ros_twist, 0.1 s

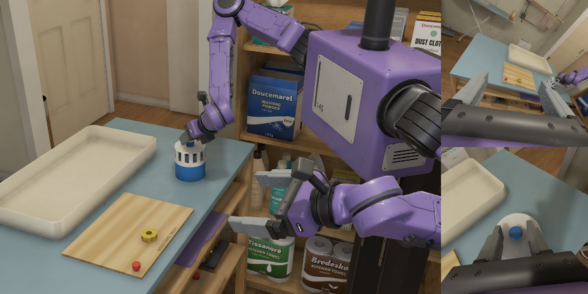R 371 -411 135, 23 -71 -67, -95 -31 0, 44. L 433 284 363, 60 -73 -33, -67 -68 29, 94. Base. Camera 679 895 805, -26 -85 -46, -96 29 2

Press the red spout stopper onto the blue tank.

right_twist: {linear: {x: 0.041, y: 0.168, z: 0.085}, angular: {x: 0.18, y: 0.05, z: 0.00}}
right_gripper: {position: 0.044}
left_twist: {linear: {x: 0.000, y: 0.000, z: 0.000}, angular: {x: 0.00, y: 0.00, z: 0.00}}
left_gripper: {position: 0.094}
cmd_vel: {linear: {x: 0.000, y: 0.000}, angular: {z: 0.00}}
